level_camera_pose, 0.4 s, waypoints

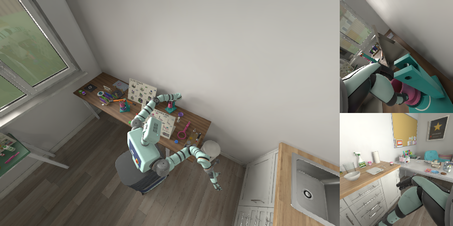R 369 988 117, 74 66 -12, -17 2 -99, 81, tips 13 -10 103, 18 89 104, 3 90 105. L 28 1235 1028, 1 100 0, 94 -1 -35, 36, tips 14 -15 104, 17 -63 105, 3 -64 105. Base. Camera 1370, 1 82 58, 100 -2 0
R592747279574566488483502401081t500500500i500500500m500500500 L507809507501600500594499465036t500500500i500500500m500500500 B500500500

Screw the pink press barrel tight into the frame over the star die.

L507809507500600500571500430021t502474492i499519495m501511497
